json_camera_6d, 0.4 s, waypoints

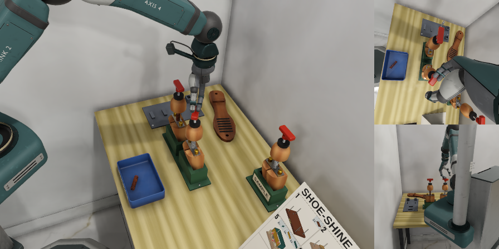R 20 -51 917, -15 98 13, 15 -11 98, 42, tips 15 17 124, 21 74 125, 4 74 125. Base. Camera 1687, 4 -72 -69
{"arm": {"position": [0.020, -0.051, 0.917], "rotation": [-0.977, -0.167, 0.134, 0.153, -0.108, 0.982], "gripper": 0.042, "thumb": [0.015, 0.017, 0.124], "index": [0.021, 0.074, 0.125], "middle": [0.004, 0.074, 0.125]}, "base": [0.000, 0.000, 0.000]}

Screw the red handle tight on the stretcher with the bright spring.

{"arm": {"position": [0.007, -0.052, 0.931], "rotation": [-0.430, -0.637, 0.640, 0.699, 0.214, 0.683], "gripper": 0.053, "thumb": [0.015, 0.017, 0.124], "index": [0.023, 0.084, 0.126], "middle": [0.003, 0.086, 0.127]}, "base": [0.000, 0.000, 0.000]}
